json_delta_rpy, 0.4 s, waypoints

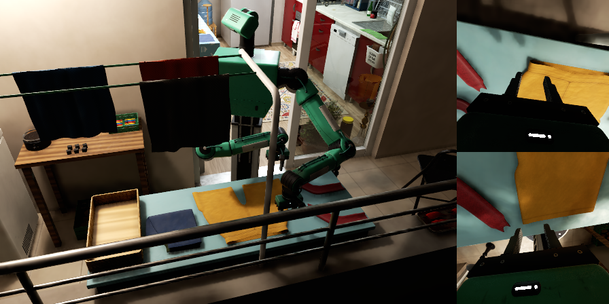R 223 202 890, 0 -1 -100, 41 -91 1, 47. L 557 274 891, -1 0 -100, 41 -91 -1, 47. Base. Camera 1677 205 2013, -80 -14 -58, -18 98 1

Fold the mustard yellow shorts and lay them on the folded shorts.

{"right": {"position": {"x": -3.5, "y": 2.8, "z": -1.6}, "rotation": {"roll": 0.0, "pitch": 0.1, "yaw": 0.0}}, "left": {"position": {"x": 0.4, "y": -1.7, "z": -1.8}, "rotation": {"roll": 0.1, "pitch": -0.2, "yaw": -0.3}}, "base": {"forward": 0.0, "left": 0.3, "turn_left": 0.0}}
